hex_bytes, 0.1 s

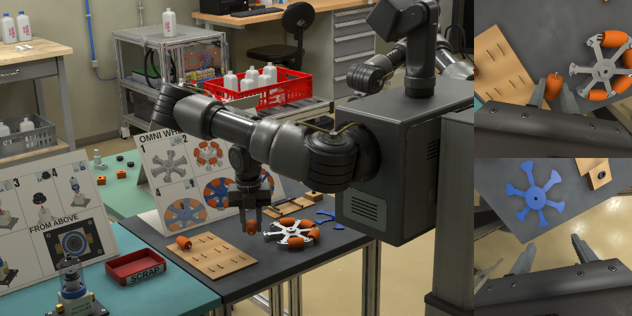R 329 745 1847, 0 100 0, -34 0 94, 70. L 0 798 1645, 2 100 8, 100 -1 -6, 29. Base. Camera 1697, -2 34 94, 100 5 0

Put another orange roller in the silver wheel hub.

8008008008008008005D18A98588147EA8188C6CFE800800800
